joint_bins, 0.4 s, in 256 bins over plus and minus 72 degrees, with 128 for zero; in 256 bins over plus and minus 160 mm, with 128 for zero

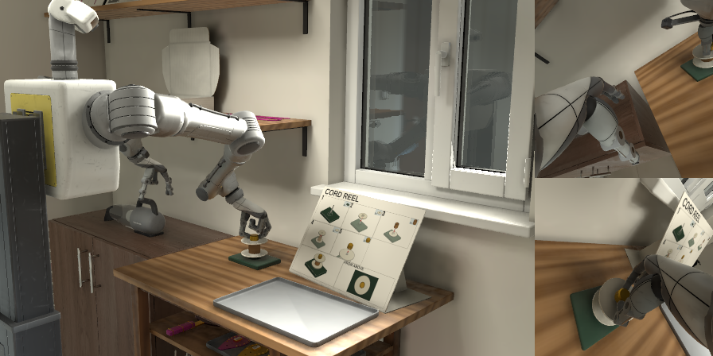R joints 81 14 -110 75 62 -78 143, 692 -17 85, -1 2 -100, 62 -78 -2, 13, tips 16 30 122, 18 70 123, 7 49 68, -12 46 61. L joints 67 78 -81 126 -137 64 -95, 518 290 217, 0 0 -100, -99 -12 0, 104, tips 9 11 133, 26 -112 135, 7 -113 135, -11 -43 71. Torso joints 881. Base. Camera -704 -1446 673, 70 69 -19, 70 -72 -1

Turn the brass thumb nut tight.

128 129 127 130 126 130 127 25 128 121 130 128 133 130 128 128 128 128 128 128 128 128 128 128 128 128 128 255 128 128 128 128 128 128 128 128 128 128 128 128 128 128 128 128
